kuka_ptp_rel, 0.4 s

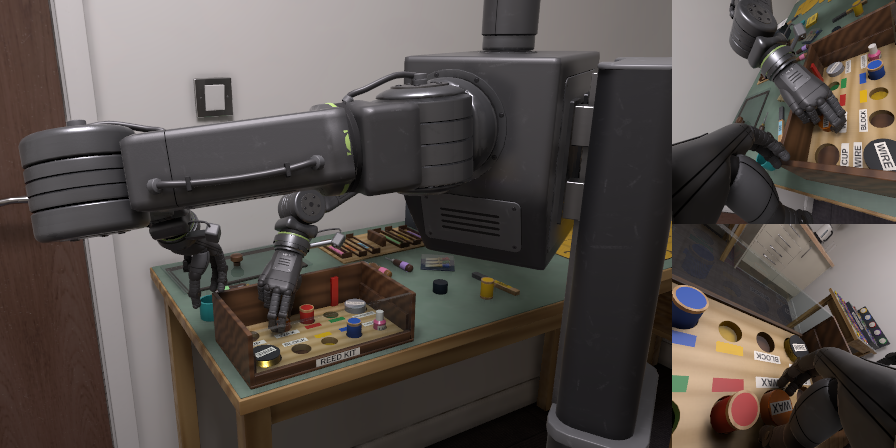R joints 68 33 -100 102 90 -41 -51, 408 -1 30, 13 5 -99, -33 95 0, 41, tips 13 14 104, 19 69 105, 5 67 105, -9 36 47, -18 35 43. L joints 85 52 -105 109 95 -41 -24, 464 120 114, -1 4 -100, -26 97 4, 53, tips 13 -6 104, 20 -72 105, 6 -72 105, -8 -33 56, -18 -33 49. Torso joints 769. Base. Camera -148 740 500, 49 -82 -31, -86 -51 0

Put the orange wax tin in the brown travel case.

R: PTP_REL {A1 6.06, A2 2.61, A3 3.57, A4 6.87, A5 2.08, A6 -5.30, A7 6.08}
R: GRIP(42.3)
R: SET_thumb({thumb_x -0.1, thumb_y -1.8, thumb_z 0.0})
R: SET_index({index_x 0.8, index_y -2.0, index_z -0.6})
R: SET_ring({ring_x 0.3, ring_y -1.7, ring_z 7.2})
R: SET_little({little_x -0.4, little_y -1.0, little_z 3.4})
L: GRIP(52.6)
